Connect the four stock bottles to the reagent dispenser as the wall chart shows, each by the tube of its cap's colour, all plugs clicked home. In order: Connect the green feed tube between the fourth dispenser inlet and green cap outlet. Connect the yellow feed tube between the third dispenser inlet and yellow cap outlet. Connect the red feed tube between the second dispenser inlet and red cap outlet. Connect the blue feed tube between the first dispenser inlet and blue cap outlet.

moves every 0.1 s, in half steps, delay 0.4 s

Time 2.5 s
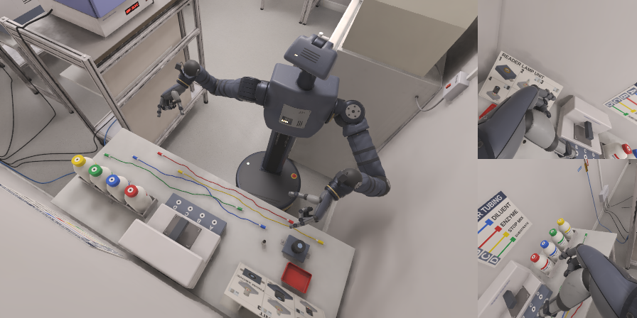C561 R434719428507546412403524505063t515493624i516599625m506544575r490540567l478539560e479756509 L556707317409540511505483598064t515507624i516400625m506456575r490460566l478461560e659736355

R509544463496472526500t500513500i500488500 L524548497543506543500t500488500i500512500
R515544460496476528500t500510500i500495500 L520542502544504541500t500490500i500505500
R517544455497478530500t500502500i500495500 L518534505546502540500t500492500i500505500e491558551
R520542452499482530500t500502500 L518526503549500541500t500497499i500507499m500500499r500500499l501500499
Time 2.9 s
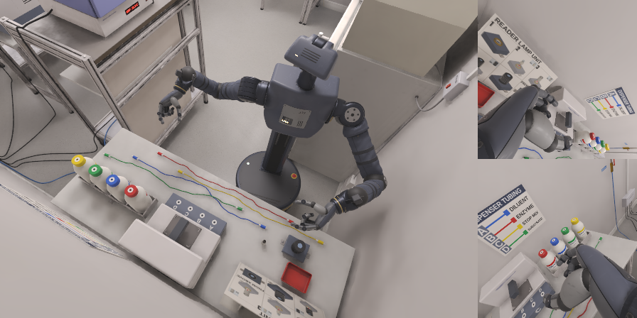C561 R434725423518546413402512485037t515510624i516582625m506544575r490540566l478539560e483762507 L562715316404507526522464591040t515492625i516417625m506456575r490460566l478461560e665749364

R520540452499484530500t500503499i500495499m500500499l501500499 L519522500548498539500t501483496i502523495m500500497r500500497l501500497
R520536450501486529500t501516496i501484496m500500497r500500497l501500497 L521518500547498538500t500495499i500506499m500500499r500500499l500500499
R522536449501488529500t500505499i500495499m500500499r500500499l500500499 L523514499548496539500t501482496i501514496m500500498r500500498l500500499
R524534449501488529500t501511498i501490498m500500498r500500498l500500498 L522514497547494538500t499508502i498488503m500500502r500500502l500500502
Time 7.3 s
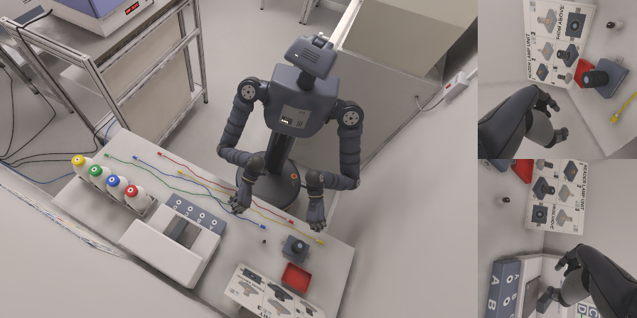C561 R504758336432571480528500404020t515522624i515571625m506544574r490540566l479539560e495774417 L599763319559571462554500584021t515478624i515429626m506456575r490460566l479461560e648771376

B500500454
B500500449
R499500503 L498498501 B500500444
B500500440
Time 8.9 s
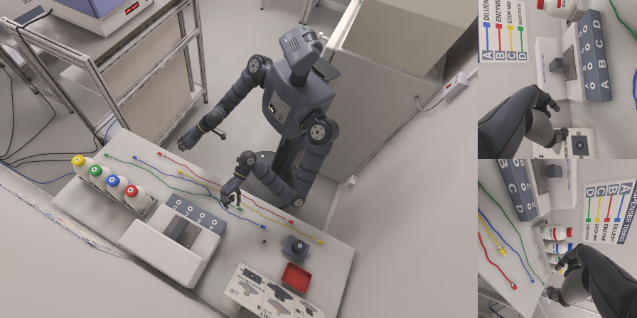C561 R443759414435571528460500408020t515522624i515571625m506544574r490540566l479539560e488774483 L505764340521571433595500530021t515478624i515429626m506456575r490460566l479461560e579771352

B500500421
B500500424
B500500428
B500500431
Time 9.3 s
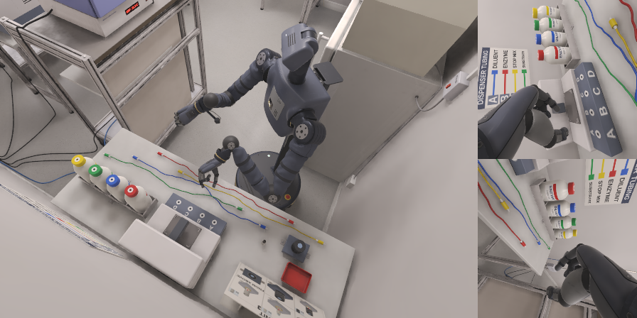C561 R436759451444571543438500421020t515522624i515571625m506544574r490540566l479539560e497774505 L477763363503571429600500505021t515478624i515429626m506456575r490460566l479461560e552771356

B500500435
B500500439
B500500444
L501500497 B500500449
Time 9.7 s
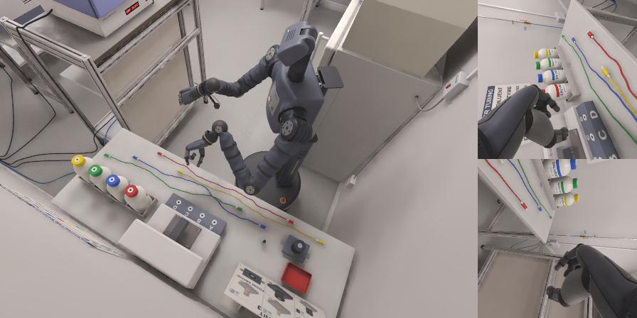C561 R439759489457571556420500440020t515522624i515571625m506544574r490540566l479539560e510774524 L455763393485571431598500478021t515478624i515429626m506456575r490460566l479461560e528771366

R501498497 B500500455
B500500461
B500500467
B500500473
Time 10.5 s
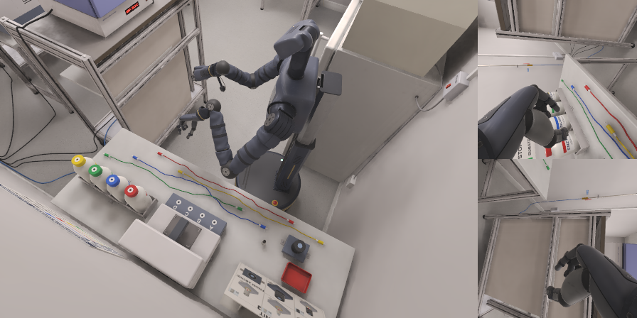C561 R454758530476571566406500466020t515522624i515571625m506544574r490540566l479539560e534774543 L442763433465571439587500450021t515478624i515429626m506456575r490460566l479461560e502771387

B513500500
B526500501
B538500501
B548500500
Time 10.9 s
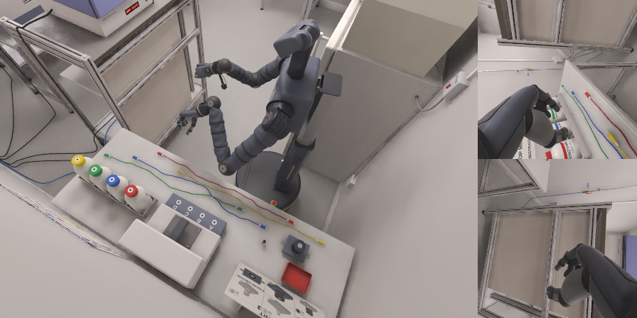C561 R457758534479571567405500470020t515522624i515571625m506544574r490540566l479539560e538774545 L441763438463571440585500448021t515478624i515429626m506456575r490460566l479461560e499771391

B556500500
B560500500
B560500500
B557500500
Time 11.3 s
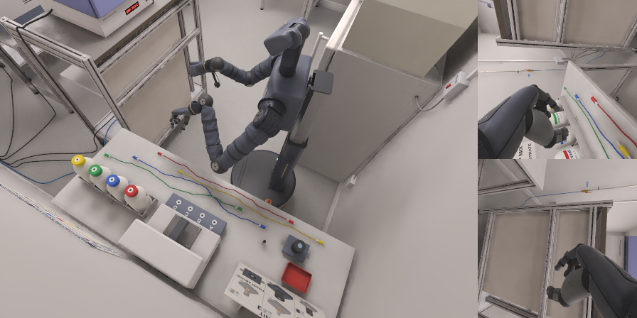C561 R444758537478571567405499470020t515522624i515571625m506544574r490540566l479539560e528774547 L429763442463571440585500448021t515478624i515429626m506456575r490460566l479461560e489771394

B551500500
B542500500
B531500500
B518500500
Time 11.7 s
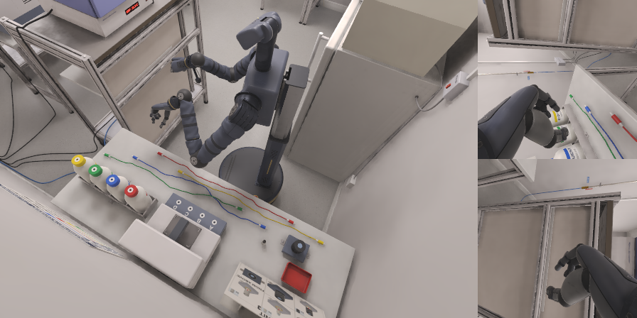C561 R419759545479571567405500470020t515522624i515571625m506544574r490540566l479539560e503774554 L403764449463571440585500448021t515478624i515429626m506456575r490460566l479461560e464771401

B506500501
B500500506
B499500513
B500500521
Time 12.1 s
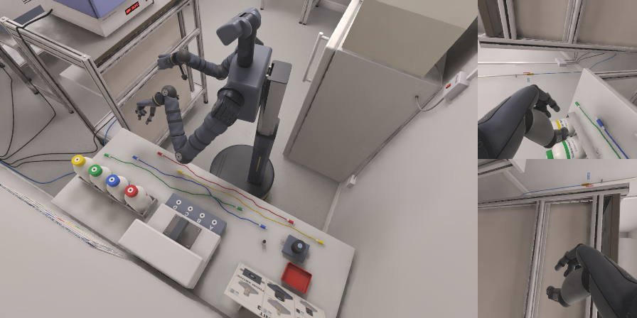C561 R403759549479571567405500470020t515522624i515571625m506544574r490540566l479539560e484774559 L387764453464571440585500448021t515478624i515429626m506456575r490460566l479461560e445771406

R495502497 L495502497 B500500529
L497502497 B500500536
B500500543
B500500549
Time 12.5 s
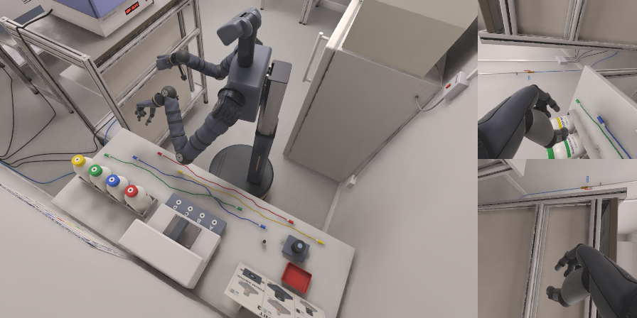C561 R401758546477571567405500467020t515522624i515571625m506544574r490540566l479539560e481774559 L387763450465571439587500450021t515478624i515429626m506456575r490460566l479461560e445771405

B500500554
R497500499 L499500498 B500500560
B500500565
B500500569
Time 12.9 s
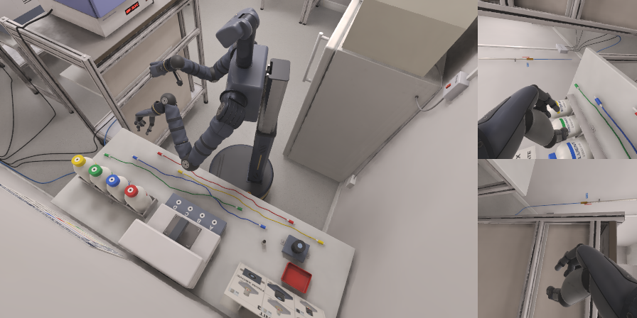C561 R392758530469571564410500456020t515522624i515571625m506544574r490540566l479539560e472774553 L391763433472571435592500461021t515478624i515429626m506456575r490460566l479461560e453771396

B500500573
B500500576
L502500499 B500500578
B500500580
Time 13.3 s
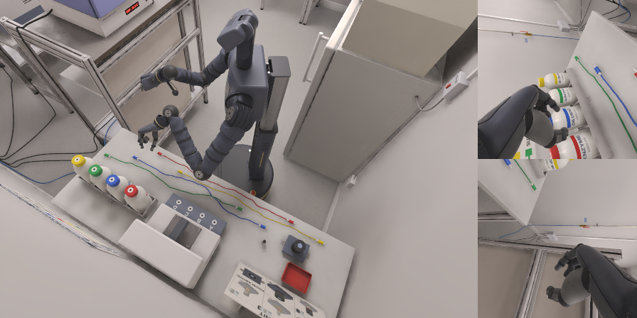C561 R384759504458571556420500440020t515522624i515571625m506544574r490540566l479539560e459774542 L401764408485571431598500479021t515478624i515429626m506456575r490460566l479461560e469771384

R502500499 B500500581
B500500582
B500500581
B500500580
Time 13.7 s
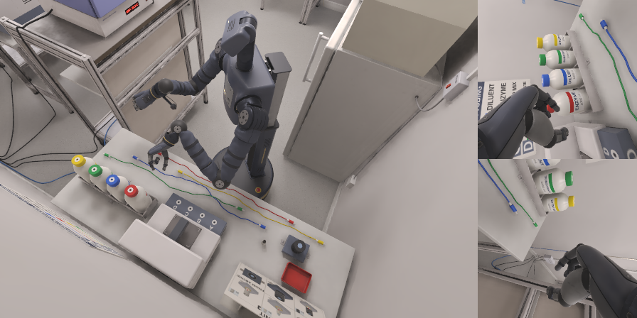C561 R381759469445571545436500423020t515522624i515571625m506544574r490540566l479539560e445774524 L420764380502571429600500503021t515478624i515429626m506456575r490460566l479461560e492771373

B500500578
B500500575
B500500572
B500500568
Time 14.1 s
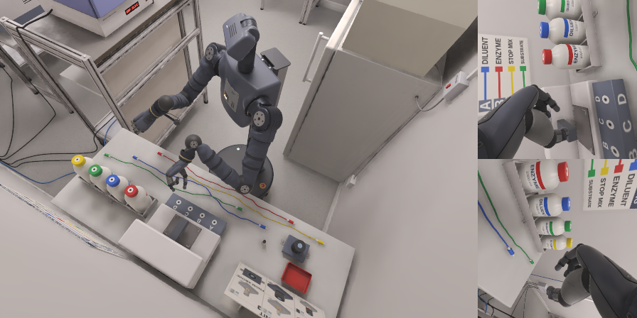C561 R387759433436571530458500409020t515522624i515571625m506544574r490540566l479539560e435774502 L447764356520571432596500528021t515478624i515429626m506456575r490460566l479461560e518771367

B500500563
B500500558
B500500552
L498498501 B500500546
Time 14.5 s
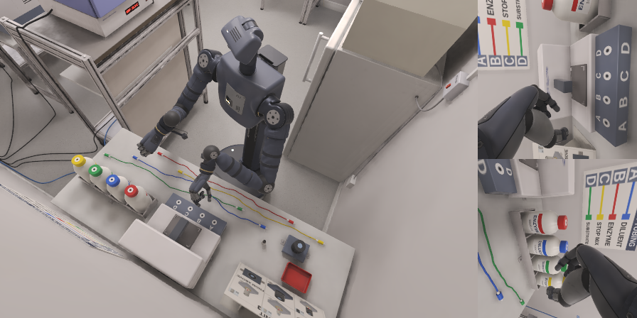C561 R401759402431571514480500402020t515522624i515571625m506544574r490540566l479539560e431774480 L477764341535571438587500549021t515478624i515429626m506456575r490460566l479461560e544771369

R499500503 B500500539
L498500501 B500500533
L499500503 B500500526
R498500501 L499500503 B500500518
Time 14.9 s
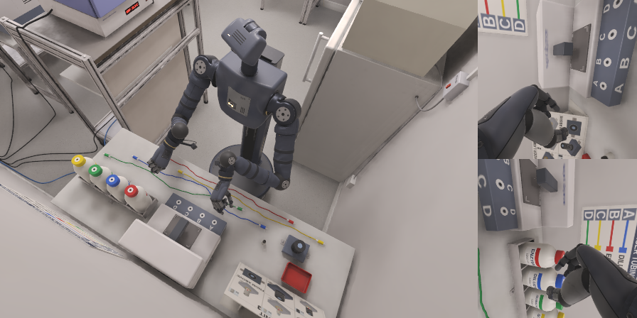C561 R415759381429571502497500400020t515522624i515571625m506544574r490540566l479539560e431774463 L501764335545571445577500563021t515478624i515429626m506456575r490460566l479461560e563771374

R497500503 L496500501 B500500510
hold
R498500501
hold
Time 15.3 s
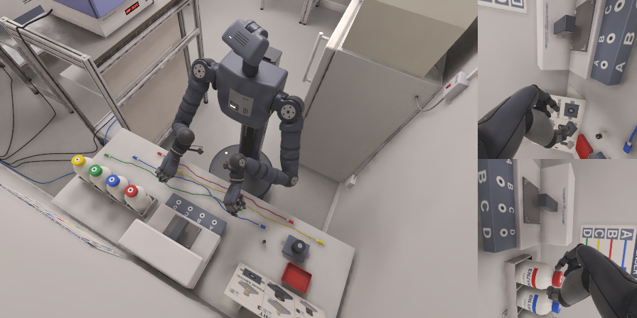C561 R424759371429571495507500400020t515522624i515571625m506544574r490540566l479539560e433774453 L514763333550571450571500570021t515478624i515429626m506456575r490460566l479461560e573771378

hold
R480506510500502500500 L501506502500498500500
R455514525500506500500 L500512506500496500500
R432520538500508500500 L497518511500494500500
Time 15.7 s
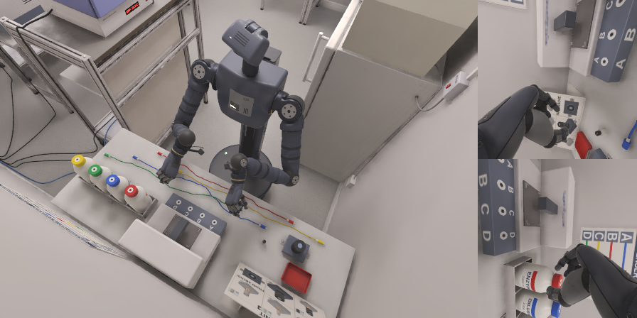C561 R425759370430571494508500400020t515522624i515571625m506544574r490540566l479539560e433774451 L515764333550571451570500571021t515478624i515429626m506456575r490460566l479461560e574771379

R418524547501508502500 L496524514500494500500
R411528551501510502500 L498530515500492500500
R411528549501512502500 L499534517500490500500
R413526548501510502500 L498538520500488500500
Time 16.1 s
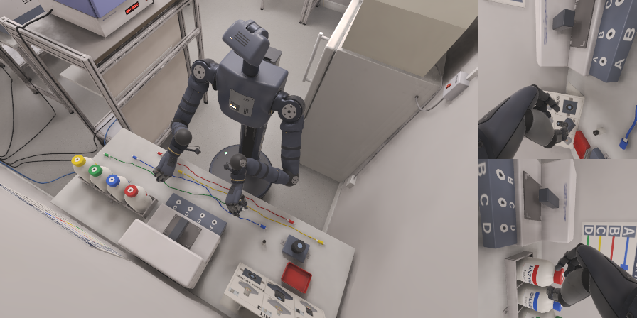C561 R419761374429571497505500400020t515522624i515571625m506544574r490540566l479539560e431775455 L515765334551571452569500573021t515478624i515429626m506456575r490460566l479461560e574771379

R413526548501510502500 L500538519500488500500
R411528549498510501500 L498538520500488500500
R411528549498510501500 L498540520500488500500
R411528549501512502500 L498540520500490500500e491520532
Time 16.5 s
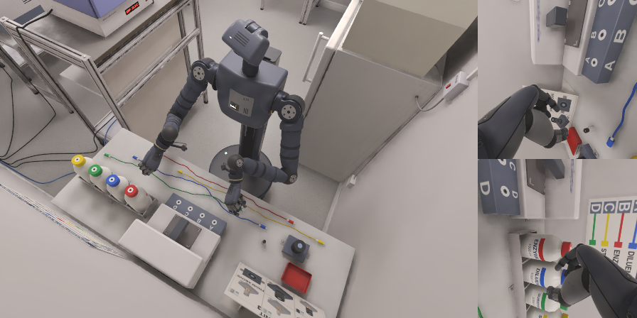C561 R401766384429570502498500400020t515522624i515571625m506544574r490540566l479539560e424776470 L514771337554571455564500576021t515478624i515429626m506456575r490460566l479461560e573774383

R413526548501512502500 L498540520500490500500e488526543
R413526548501510502500 L498540520501490502500e485528551
R411528551501510502500 L498540521500492500500e488528554
R411528551501510502500 L498538521500492500500e487524552
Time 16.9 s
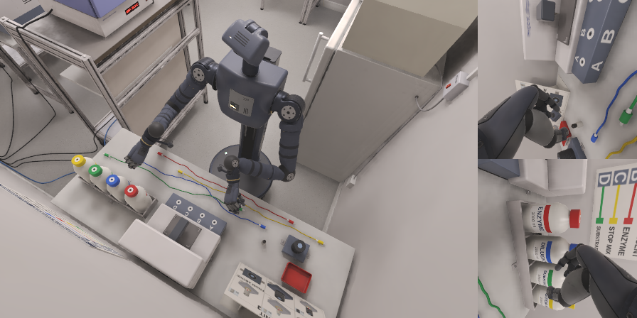C561 R379773396428569508489500401020t515522624i515571625m506544574r490540566l479539560e419774485 L514781342558571460556500583021t515478624i515429626m506456575r490460566l479461560e572778388

R413526548501510502500 L500538519500492500500e492516540
R413526548501510502500 L499540517500490500500
R413530548501510502500 L498542515500488500500
R416538545499510503500 L498540513500486500500
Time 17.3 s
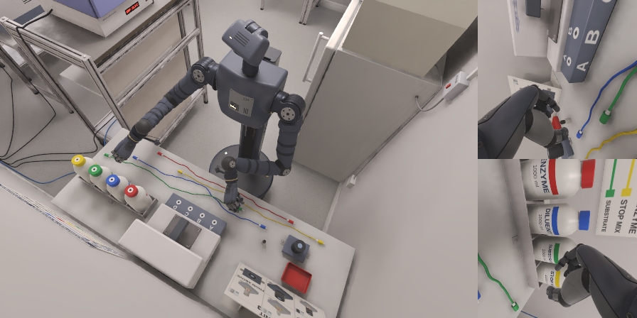C561 R361778406429569513482500402020t515522624i515571625m506544574r490540566l479539560e416771496 L514789346560571464551500586021t515478624i515429626m506456575r490460566l479461560e570784399

R421550544499512503500 L497536511500486500500
R439570534501512502500 L498530507500490500500
R460582521501512502500 L500526500
R483576507501508502500 L501522497501498502500
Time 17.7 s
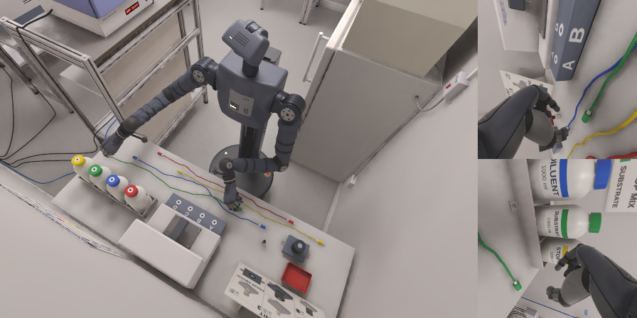C561 R339786419429568520473500404020t515522624i515571625m506544574r490540566l479539560e413768502 L514799351563571470543500591021t515478624i515429626m506456575r490460566l479461560e568787406

R497558499 L502516499
R503532497 L502508499500500500500
hold
hold
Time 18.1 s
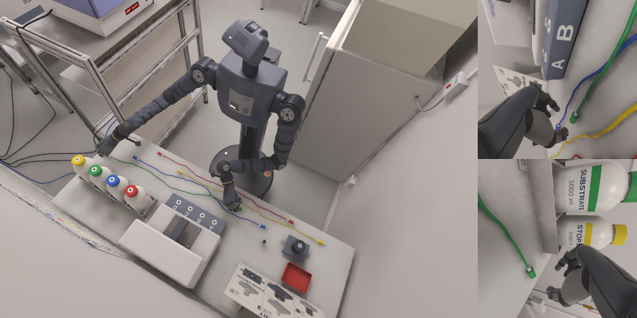C561 R327801426431567526464500407020t515522624i515571625m506544574r490540566l479539560e415769501 L513806352565571474537500593021t515478624i515429626m506456575r490460566l479461560e566787409

hold
R502512499t501506500i500496500 L501512502t500494500i500507500
R502526499 L501524502
R502530499t500506500 L501528502i500507500
R500524500t500505500i500496500 L500526500t500495500i500507500
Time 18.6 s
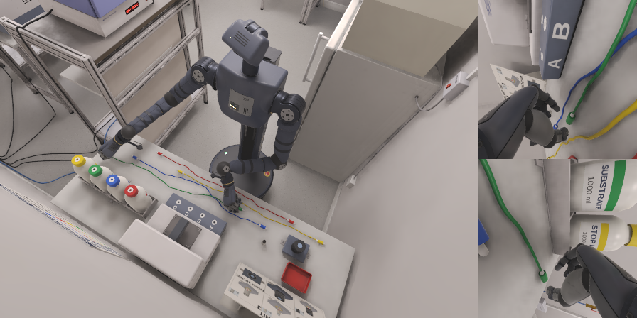C561 R327807426431567527464500407020t515522624i515571625m506544574r490540566l479539560e417772498 L514807352565572475536500593021t515478624i515429626m506456575r490460566l479461560e566788410

R499514503t500504500 L500516500t500496500i501507500
R501506502t500504500i500496500 L500506500t500496500i501508500
Rt500505500i500496500 Lt500495500i501509499
R500502500500502500500t500505500i500496500 Lt500495500i501510499
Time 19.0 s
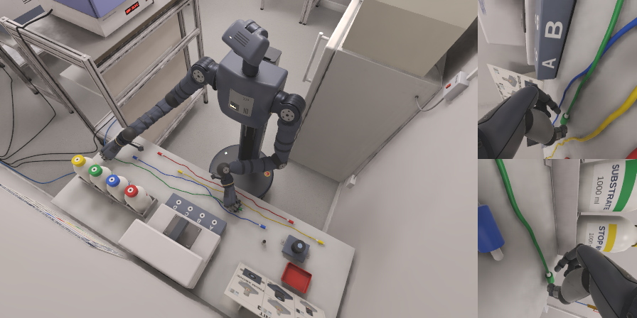C561 R327812426431567527464500407013t515528624i516567625m506544574r490540566l479539560e418773497 L514812352565572475536500593012t515473624i515436626m506456574r490460566l479461560e567788411

Rt500505500i500495500 Lt501494499i502511497l500500499
Rt501501500i500499500 Lt502485494i504520492m500500497r500500497l500500497
Rt502510497i502490497m500500499r500500498l500500499 Lt503475489i505528486l501500497
Rt503520492i504481493m500500497r500500497l501500497 Lt503473488i505530485m500500497r500500497
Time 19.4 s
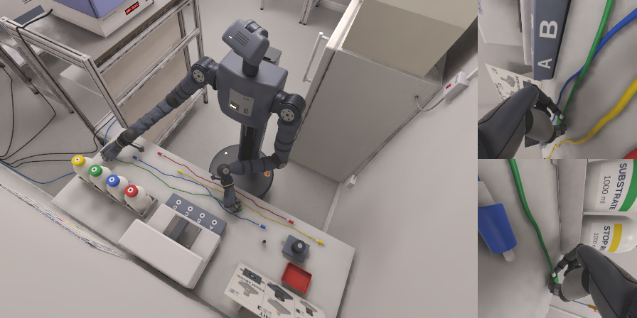C561 R327814426431567527464500407006t515533625i515564625m506544574r490540566l479539560e419773497 L514813352565572474536501593005t515469625i515440627m506456574r490460566l479461560e567788411

Rt503524490i504476490 Lt503473489m500500497r500500497l501499497
Rt503525489i504474489m500500497r500500497l501501497 Lt504474490i505530486m500500497
R502500499499500498500m500500497r500500497l501500497 L499502503503500501500m500500497r500500497
R505482496493504492500t503521491i504477491m500500497 L493484504503498510500m500500497r500500497l500500498
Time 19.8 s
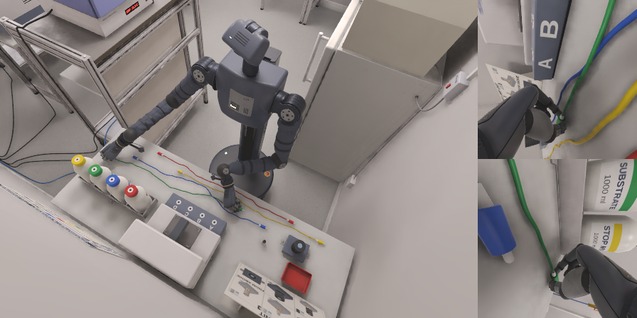C561 R327814426431567527463500407003t515535625i515562626m506544574r490540566l478539560e419773497 L514813352565571474536501593003t515467624i517443627m506456572r490460564l478461558e567788411

R513460494487508485500t503523490i504475489m500500497r500500497l500500498 L487460506505496522500
R515438489479510479500t502517494i503481493m500500497l500500498 L477442507505494530500t503480493i504522491m500500497r500499497l500499498e485498498
R519426486475512474500t501509497i502488496m500500497r500501497l500500498 L467434508505492536500t503488497i503515495m500500497l500499498e472498496
R517418480471516469500t501511496i502487495m500500497r500501497l500501498 L451428509506490540500r500499498e454498502
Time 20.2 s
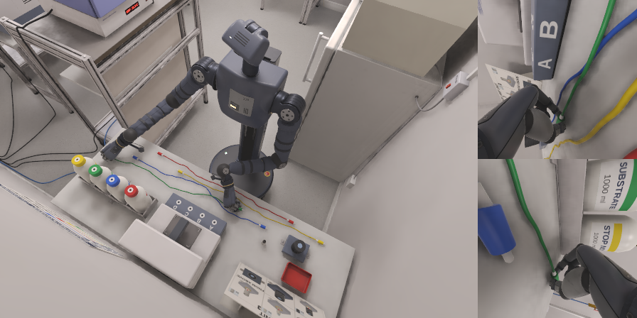C561 R327813426431567527463500407001t515537624i516562625m506544570r490540562l479540556e419773497 L513813352565572474536501593003t514467624i516443626m506456569r490460561l479460555e567788411

R516414476468518466500m500500497 L438428511507488544500t503487496m500499498r500499499l500499499e441496506
R515412474468518466500t502515495i502485495r500501498l500501499 L433432508506488546500t502485496m500499498l500499499e440492504
R515412474468518466500t502512496i502490497m500501498l500501499 L432436509507490548500e453488485
R514410472468518466500t502513496i502489497r500501499 L435446508507490548500r499499499e470486470
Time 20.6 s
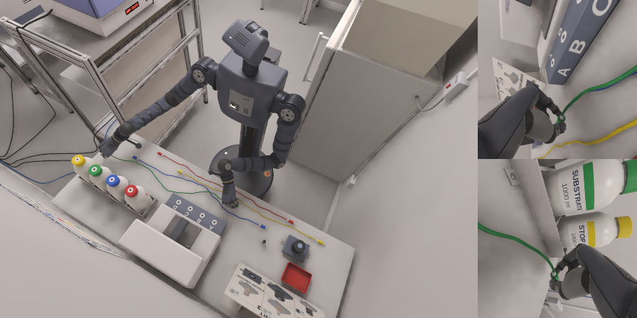C561 R331802424444580521456492411001t515537624i516562625m506544567r490540559l479540553e417771498 L508802354549585480532505595003t515468624i516443627m506456565r490459558l478459552e564788411

R514410472468518466500t502512496i502489497r499502499l500501499 L437458505509490548500e481488472
R515416468468518466500 L432470503509490549500e487490479
R514422464468516466500t502511496 L429480501507488550500e491494486
R510430459468516466500 L426494498507488548500t503484495i501516494r500499500e495498497
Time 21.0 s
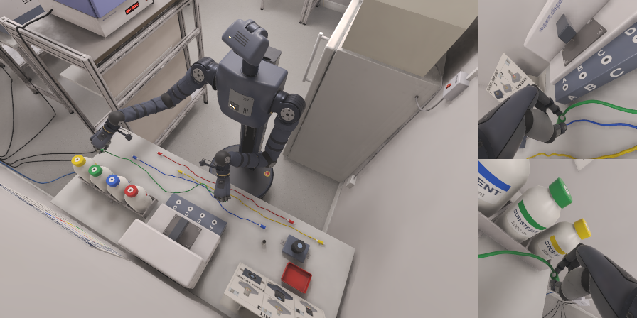C561 R336783418469595505441485421002t514536624i515561625m506544563r490541556l478541552e413769491 L492788356517598488521508597004t515469625i517443627m506455563r490458557l478458551e552786411

R509440455468518466500 L425504496506490546500t504481494i502519493e501498497
R509452449468518466500 L425514494506490544500t504479492i503521491e512496484
R505464444468518466500 L427522494505490542500t504476491i504523490e517494474
R502476439469518468500 L428530491506492540500t504474490i504526488e515494474
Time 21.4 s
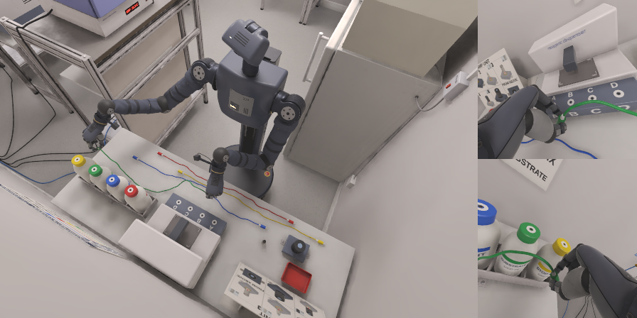C561 R340764409494598483427484434002t515536624i516562625m506545563r490543556l478542551e408765480 L475780358481598494509508599004t515468625i517443627m506455563r490458556l478458551e548784406

R502486434470518470500 L432534490506492538500t504472488i505529486e508494479
R501494443475514474500 L443532491504494532500e505494484
R499500458481510481500 L456526495503496524500e502496487
R502502479491506490500 L478516496t504473489i506528487e500498494
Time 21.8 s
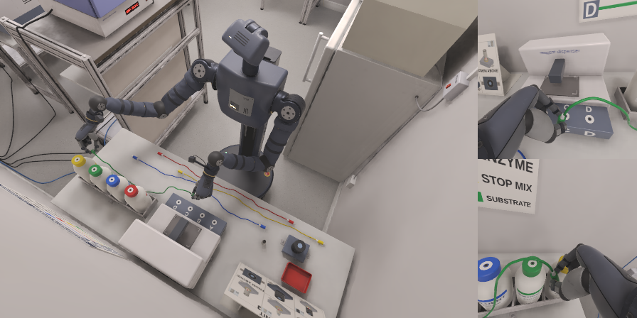C561 R342753397515590458415490448002t515536624i516562625m506545563r490543556l478542551e408761467 L457782357450586496499505600004t516468624i517443627m506455563r490457556l478458551e549783403

L495506497499498504500t503476491i505525489e502500499
Lt503479492i504523490
L503500501t502486496i502515495r500499499
R500500500 Li502514495
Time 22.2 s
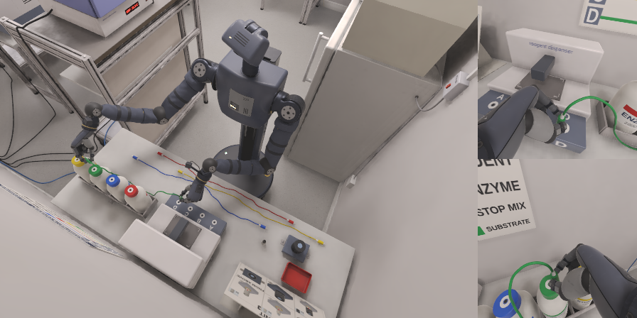C561 R343751384526576440409499459002t515536624i516562625m506545563r490543556l478542551e410759457 L443789355431572496494499600003t516468624i516444626m506455563r490457556l478458551e550782399

R498500501
hold
hold
L500500500
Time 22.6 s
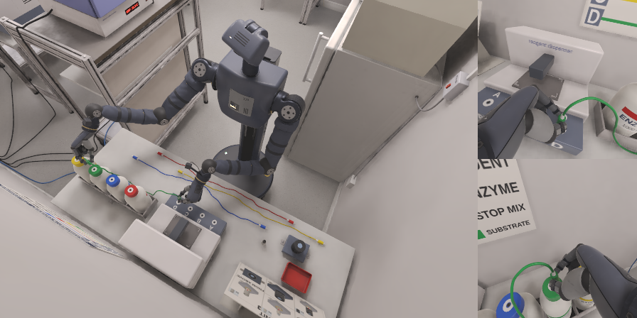C561 R343751384526575439409499460002t515536624i516562625m506545563r490543556l478542551e411759457 L442789355429571495493499600004t516468624i517443627m506455563r490457556l478458551e550782399

hold
hold
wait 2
R505508494496500499500 L494506500497500503500
R507516489493500498500 L487512498492500509500
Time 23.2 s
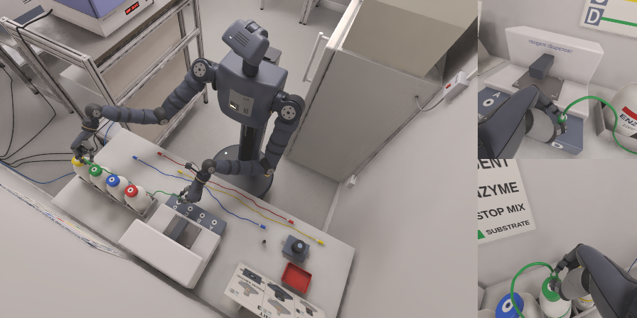C561 R343751384526575439409499460002t515536624i516562625m506545563r490543556l478542551e410759457 L442789355429571495493499600004t516469624i516443626m506455563r490456555l478458551e550782399

R507518489494500495500 L487516500492502509500
R506516492495500497500 L492516500495502504500
R505516494 L496516501497500503500
R501514497 L498514501
R500514500 L500516500
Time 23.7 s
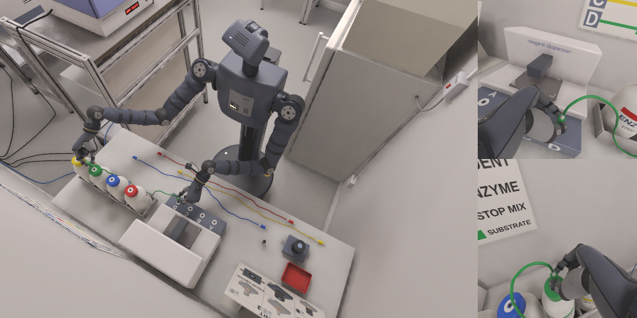C561 R344753382527572437409499460002t515536624i516562625m506545563r490543556l478542551e412761456 L440791355427568493493503600004t516468624i516443626m506455563r490456555l478458551e550782400

R501516502 L500516500
R501518502t502510497i501488496 L501518502
R502522499t502513496i502485495 L501520502t501483495i503517494
Rt502515495i502483494 L500518500t500480493i503520492
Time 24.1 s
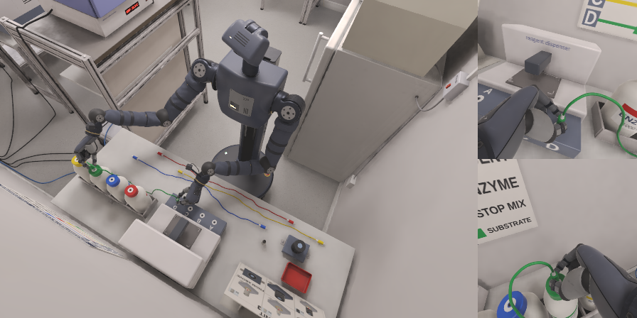C561 R344756381528571436409499460002t515536624i516562625m506545563r490543556l478542551e414762456 L439795354425566492494505600004t516468624i516443626m506455563r490456555l478458551e550783401

R499512498t501518493i503481492 L500514500t500478492i504523491
Rt502520492i504478491 Lt501476491i505525489
Rt502523491i505476490 Lt501474489i506528487
Rt502524490i505476489 Lt501473489i506529486
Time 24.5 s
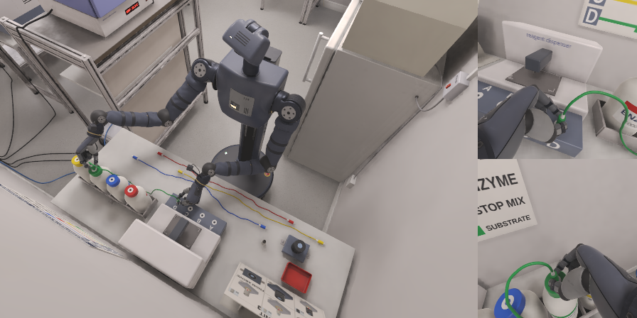C561 R344759381527571435408498460002t516536624i516561625m506545563r490543556l478542551e415764457 L439796355425565492494505600004t517468624i516443627m506455563r490456555l478458551e551783402

hold
R499506498t502528487i506472486 Lt502469486i507533483
R499508498t503533484i507467483 L501514502t502464483i508537479
R497512497t503534483i507467482 L501516502t502463482i508538478
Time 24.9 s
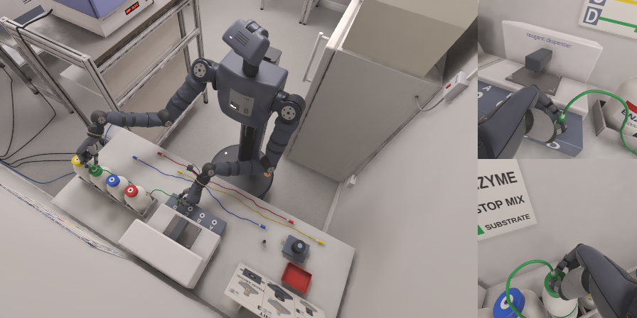C561 R344759381527571435408499460001t516536624i515561625m506545563r490543556l478542551e415764457 L439797355425565492494505600003t517467624i516443626m506455563r490456555l478458551e551783402

R497518497 L501522502
R497526497 L498528501
R496532495 L498530501
R496536495 L498534501
R498534494
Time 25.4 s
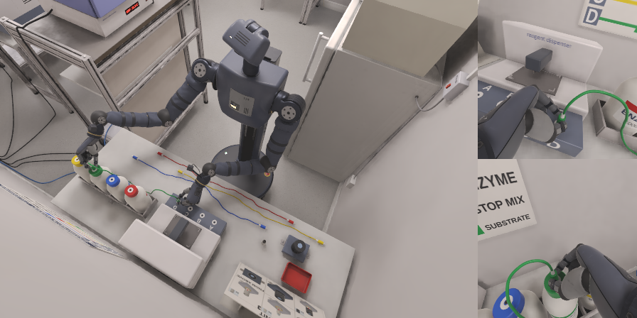C561 R344760381527571435408498460001t517536624i516560625m506545563r490543556l478542551e415764457 L440797355425565492494505600003t517467624i516443626m506455563r490456555l478458551e551783402

R500524494t499534483 L500524500t503464483i508539477
R501512496 L499512498e502498493
R503500497 L499498498e499496490
R503498497 L499496498
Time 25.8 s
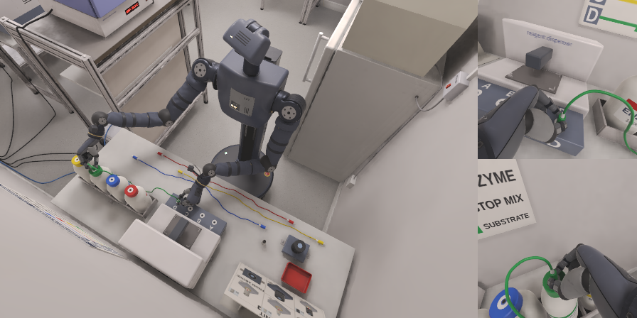C561 R344761381527570434408497460001t519536624i516560624m506545563r490543556l478542551e415764458 L440798355424565491494506600003t517467624i516443627m506455563r490456555l478458551e551784403

L500498500
Lt503467484i507536480
Lt502474489i506529486
Rt499526488i505474488 Lt501483494i503520492m500500499
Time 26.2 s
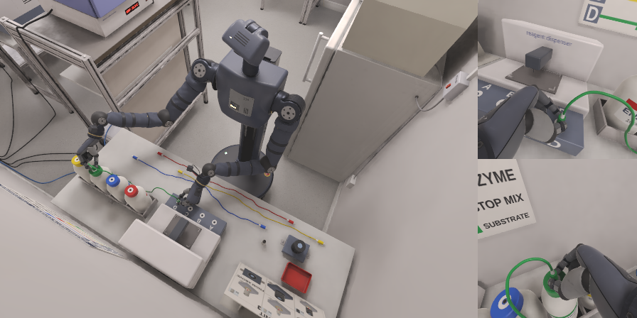C561 R344761381527571435408499460001t518536624i516560624m506545563r490543556l478542551e415764457 L439798355425566492494505600003t516467624i516443626m506455563r490456555l478458551e551783402

R502500499t500509497i502491497 Lt500494499i501507498m500500499
Rt500499500i500501500 Lt500501500i500499500m500500501
Rt500498500i500502500 Lt500501500i500498500m500500501
Rt500497500i500502500 Lt501502499i500497499
Rt500496500i500503500 Lt501503499i500497499
Rt499488500i500510500m500499505r500498504l501498504 Lt500511500i499487499m500501505r500502504l500502503
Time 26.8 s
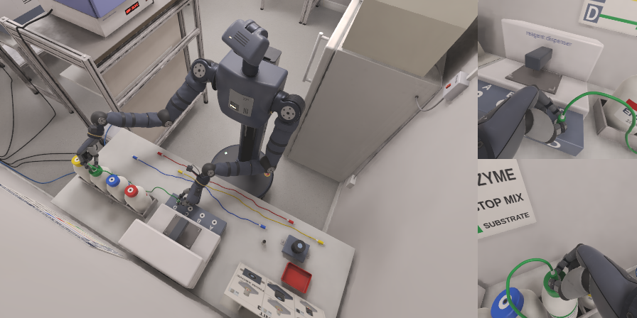C561 R344761381528571435408499460002t517536624i516561625m506545563r490543556l478542551e415764457 L439798355425566492494505600004t516468624i516443627m506455562r490456555l478458551e551783402

Rm500499506r500499504l500499503 Lt499510500m500500505r500504505l500501503
R499500503t498492500i499505500m500500506r500498507l501498506 Lt499505501m500501504r500501505l501502506
Ri499500500m500500506r500500504l500499503 Lt499500500i500498500m500502505r500500503l501501502
R499498503m500500505r500500503l500500503 Lr500500502l501502503
